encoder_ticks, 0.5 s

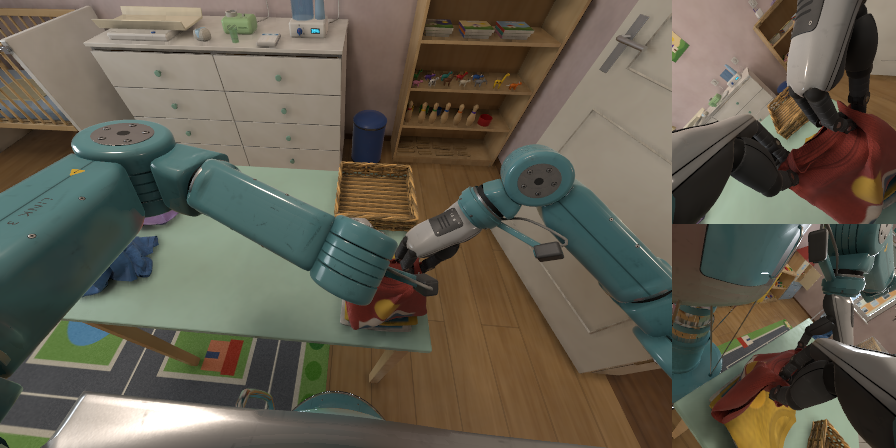R joints 47 39 -41 117 87 -88 -41, 368 -120 963, 0 0 -100, -21 98 0, 1, tips 18 41 125, 20 59 124, 3 53 126. L joints 87 10 -97 124 44 -105 114, 369 -10 962, 0 0 -100, -100 -5 0, 1, tips 13 -31 124, 22 -46 124, 3 -47 126. Torso joints 326. Base. Camera 136 6 1374, 61 5 -79, 9 -100 0
2579,2491,1586,3382,3033,1042,1577,1,18,41,125,20,59,124,3,53,126,3036,2160,945,3463,2549,853,3343,1,13,-31,124,22,-46,124,3,-47,126,326,0,0,2048

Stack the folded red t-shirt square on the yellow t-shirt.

2560,2472,1564,3386,2986,1069,1601,0,18,62,115,20,48,120,4,46,121,3021,2198,917,3487,2512,875,3337,0,17,-55,116,19,-34,119,5,-40,121,326,0,0,2048
